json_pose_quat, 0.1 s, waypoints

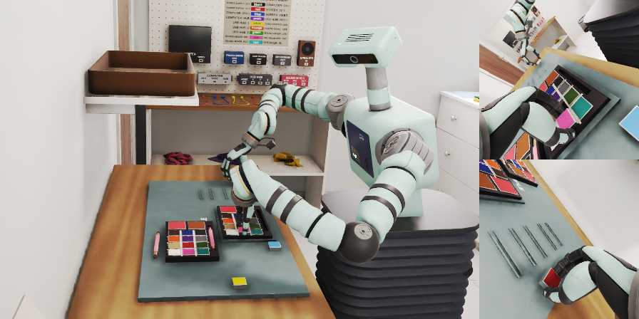R 475 -201 42, 0 0 -100, 98 20 0, 27, tips 13 19 104, 18 58 105, 4 58 105. L 502 182 38, 2 0 -100, 4 100 0, 28, tips 13 -17 104, 18 -58 106, 3 -58 105. Base. Camera 712 1386 626, -15 -94 -31, -99 14 5
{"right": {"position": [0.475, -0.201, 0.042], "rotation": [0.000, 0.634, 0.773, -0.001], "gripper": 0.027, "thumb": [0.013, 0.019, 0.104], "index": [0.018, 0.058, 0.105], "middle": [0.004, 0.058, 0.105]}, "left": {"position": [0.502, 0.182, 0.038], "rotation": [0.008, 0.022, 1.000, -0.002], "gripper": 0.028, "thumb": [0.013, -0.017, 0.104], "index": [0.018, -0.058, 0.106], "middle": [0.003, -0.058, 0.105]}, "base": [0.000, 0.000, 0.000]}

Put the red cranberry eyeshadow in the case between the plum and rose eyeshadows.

{"right": {"position": [0.481, -0.128, 0.059], "rotation": [0.001, 0.638, 0.770, -0.001], "gripper": 0.012, "thumb": [0.013, 0.024, 0.104], "index": [0.018, 0.055, 0.104], "middle": [0.004, 0.056, 0.105]}, "left": {"rotation": [0.008, 0.026, 1.000, -0.001], "gripper": 0.040, "thumb": [0.013, -0.011, 0.104], "index": [0.018, -0.066, 0.105], "middle": [0.003, -0.066, 0.105]}}
